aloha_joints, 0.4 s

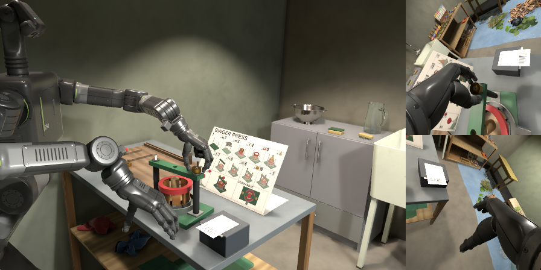R joints 66 89 -76 123 -126 57 -125, 402 -404 990, 0 0 -100, 99 -17 0, 96, tips 15 -12 123, 21 106 124, 4 106 125, -13 107 122, -28 104 102. L joints 80 10 -83 81 48 -73 60, 555 -58 1003, 0 0 -100, -97 24 0, 37, tips 16 -21 125, 24 -73 125, 7 -73 125, -10 -40 66, -21 -39 60. Torso joints 360. Base. Camera 435 -1117 1434, 13 95 -28, 99 -13 1
[1.396, 0.173, -1.447, 1.408, 0.830, -1.281, 1.042, 0.39, 0.016, -0.021, 0.125, 0.024, -0.073, 0.125, 0.007, -0.073, 0.125, -0.010, -0.040, 0.066, -0.021, -0.039, 0.060, 1.149, 1.551, -1.330, 2.139, -2.200, 0.989, -2.181, 1.00, 0.015, -0.012, 0.123, 0.021, 0.106, 0.124, 0.004, 0.106, 0.125, -0.013, 0.107, 0.122, -0.028, 0.104, 0.102, 0.360, 0.000, 0.000, 0.000]

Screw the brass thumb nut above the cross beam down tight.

[1.394, 0.172, -1.444, 1.405, 0.837, -1.280, 1.036, 0.32, 0.015, -0.021, 0.124, 0.024, -0.067, 0.125, 0.007, -0.066, 0.125, -0.010, -0.040, 0.066, -0.021, -0.039, 0.060, 1.148, 1.552, -1.330, 2.138, -2.200, 0.988, -2.181, 1.00, 0.015, -0.012, 0.123, 0.021, 0.106, 0.124, 0.004, 0.106, 0.125, -0.013, 0.107, 0.122, -0.028, 0.104, 0.102, 0.360, 0.000, 0.000, 0.000]
